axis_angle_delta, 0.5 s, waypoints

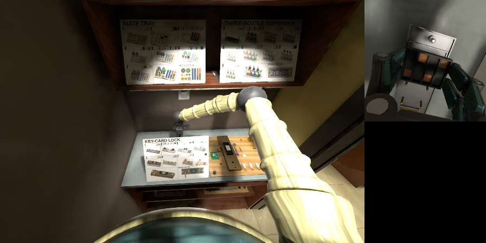R 822 -14 65, 0 -1 -100, -100 0 0, 74. Base. Camera 136 -3 846, 76 -4 -65, -5 -100 0

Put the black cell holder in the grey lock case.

position: 0.1 -0.1 -2.3; rotation: 0.51 -0.83 0.24 0.4; gripper: 6.4
base: 0.0 0.0 0.0
